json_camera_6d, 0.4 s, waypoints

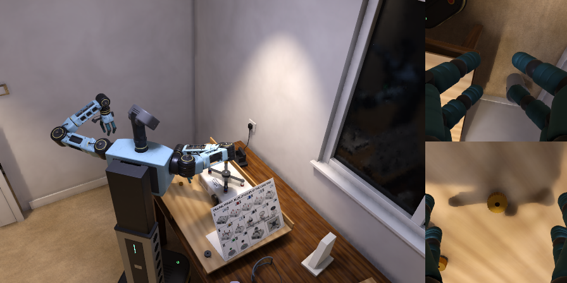R -203 233 2108, -2 80 60, -98 -13 13, 112, tips 18 -65 131, 19 65 131, -19 66 131, -19 -66 131. L -647 -65 2068, -3 80 60, -70 -44 56, 28, tips 19 22 131, 19 -22 131, -19 -21 131, -19 21 131. Base. Camera 1607, 3 -80 -60
{"right": {"position": [-0.203, 0.233, 2.108], "rotation": [-0.179, 0.591, -0.787, -0.984, -0.126, 0.129], "gripper": 0.112, "thumb": [0.018, -0.065, 0.131], "index": [0.019, 0.065, 0.131], "middle": [-0.019, 0.066, 0.131], "ring": [-0.019, -0.066, 0.131]}, "left": {"position": [-0.647, -0.065, 2.068], "rotation": [-0.712, 0.408, -0.571, -0.701, -0.443, 0.558], "gripper": 0.028, "thumb": [0.019, 0.022, 0.131], "index": [0.019, -0.022, 0.131], "middle": [-0.019, -0.021, 0.131], "ring": [-0.019, 0.021, 0.131]}, "base": [0.000, 0.000, 0.000]}

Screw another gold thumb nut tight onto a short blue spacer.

{"right": {"position": [-0.201, 0.211, 2.116], "rotation": [-0.156, 0.586, -0.795, -0.987, -0.116, 0.108], "gripper": 0.087, "thumb": [0.018, -0.051, 0.131], "index": [0.019, 0.050, 0.131], "middle": [-0.019, 0.051, 0.131], "ring": [-0.019, -0.051, 0.131]}, "left": {"position": [-0.647, -0.064, 2.068], "rotation": [-0.712, 0.407, -0.571, -0.701, -0.444, 0.558], "gripper": 0.028, "thumb": [0.019, 0.022, 0.131], "index": [0.019, -0.022, 0.131], "middle": [-0.019, -0.022, 0.131], "ring": [-0.019, 0.021, 0.130]}, "base": [0.000, 0.000, 0.000]}
